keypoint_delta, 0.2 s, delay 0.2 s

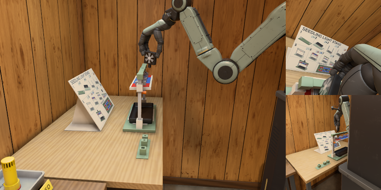R 38 88 1070, -5 99 10, -83 -9 54, 56, tips 19 19 149, 27 93 150, 5 93 150, -16 87 145. Base. Camera 489, 0 27 96, 100 -1 0

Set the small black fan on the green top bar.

R494482545473500498522500509t500511499i500494499m500495499r500500500 B500500500
